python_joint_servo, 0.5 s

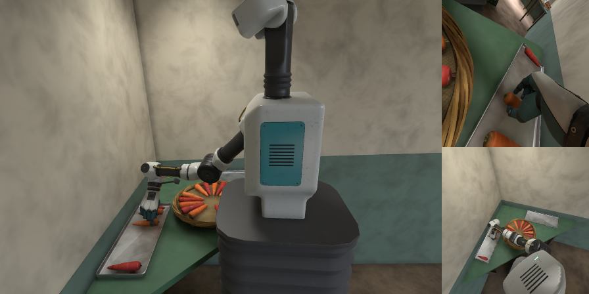R joints 36 16 52 50 -92 -108, 508 -275 31, 13 2 -99, -11 99 0, 19, tips 15 23 124, 15 71 125, 6 43 74, -10 40 66, -22 40 59. Torso joints 453. Base. Camera 45 610 717, 14 -93 -34, -99 -13 -5
arm.servo_j([0.622, 0.276, 0.902, 0.876, -1.611, -1.889])
arm.gripper.move(0.019)
arm.move_thumb(0.015, 0.023, 0.124)
arm.move_index(0.015, 0.071, 0.125)
arm.move_middle(0.006, 0.043, 0.074)
arm.move_ring(-0.010, 0.040, 0.066)
arm.move_little(-0.022, 0.040, 0.059)
torso.move(0.453)
base.move(0.000, 0.000, 0.000)

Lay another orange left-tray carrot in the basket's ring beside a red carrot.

arm.servo_j([0.634, 0.272, 0.858, 0.870, -1.588, -1.916])
arm.gripper.move(0.000)
arm.move_thumb(0.016, 0.032, 0.123)
arm.move_index(0.017, 0.059, 0.124)
arm.move_middle(0.006, 0.043, 0.073)
arm.move_ring(-0.010, 0.040, 0.065)
arm.move_little(-0.021, 0.040, 0.058)
